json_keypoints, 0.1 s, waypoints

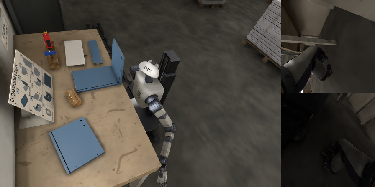R 262 -220 -4, 0 0 -100, 23 97 0, 1, tips 17 33 106, 19 55 108, 7 44 74, -10 40 66, -21 39 60. L 137 751 282, -32 52 -79, -80 -60 -7, 8, tips 18 -30 106, 18 -64 108, 6 -43 74, -10 -40 66, -22 -39 60. Base. Camera 702 871 1888, -37 -53 -76, -90 39 16
{"right": {"points": [262.4, -220.4, 116.3, 259.7, -230.6, -3.7, 264.7, -209.8, -3.7], "thumb": [17.2, 33.0, 106.2], "index": [18.6, 55.1, 108.1], "middle": [6.6, 43.6, 74.0], "ring": [-9.6, 39.9, 66.3], "little": [-20.9, 39.1, 59.9]}, "left": {"points": [175.3, 688.6, 376.7, 125.3, 742.9, 281.0, 147.8, 759.8, 283.0], "thumb": [17.8, -30.3, 106.4], "index": [17.6, -63.7, 107.7], "middle": [6.0, -43.4, 74.1], "ring": [-9.8, -40.1, 66.3], "little": [-21.6, -39.3, 60.1]}, "base": [0.0, 0.0, 0.000]}

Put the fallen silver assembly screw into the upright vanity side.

{"right": {"points": [261.9, -220.7, 114.8, 259.3, -230.4, -5.1, 264.2, -211.0, -5.2], "thumb": [17.7, 35.5, 105.2], "index": [19.1, 53.1, 106.6], "middle": [6.5, 43.7, 73.1], "ring": [-9.7, 39.9, 66.1], "little": [-20.8, 39.1, 59.0]}, "left": {"points": [175.0, 688.3, 376.9, 124.9, 743.1, 281.6, 147.7, 759.9, 283.5], "thumb": [17.8, -30.1, 106.5], "index": [17.4, -63.8, 107.8], "middle": [5.9, -43.4, 74.2], "little": [-21.2, -39.8, 59.5]}, "base": [0.0, -0.2, 0.000]}
